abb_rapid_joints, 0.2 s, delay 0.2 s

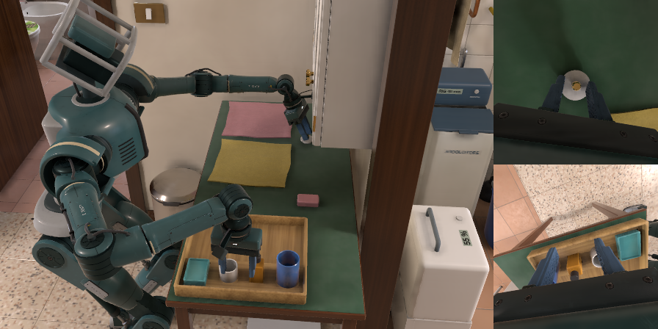R joints 95 64 -86 95 -87 98 -54, 467 -363 162, 0 0 -100, -100 9 0, 58. L joints 61 50 -53 56 -105 67 -18, 629 449 31, 41 -12 -90, -27 -96 0, 35. Torso joints 278. Base. Camera 595 -1245 1116, -9 80 -59, 99 10 -2
T_ROB_R: MoveAbsJ [95.0,64.0,-86.3,94.8,-87.3,98.2,-53.8], vmax, fine, tool0;
T_ROB_R: g_MoveTo 57.9;
T_ROB_L: MoveAbsJ [61.4,49.6,-53.3,55.5,-105.1,66.6,-17.6], vmax, fine, tool0;
T_ROB_L: g_MoveTo 34.7;
Set_torso [277.9];
Set_base [0.0,0.0,0.0];

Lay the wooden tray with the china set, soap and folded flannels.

T_ROB_L: MoveAbsJ [61.4,49.6,-53.2,55.4,-105.1,66.6,-17.7], vmax, fine, tool0;
T_ROB_L: g_MoveTo 0.0;
Set_base [0.0,0.2,0.0];
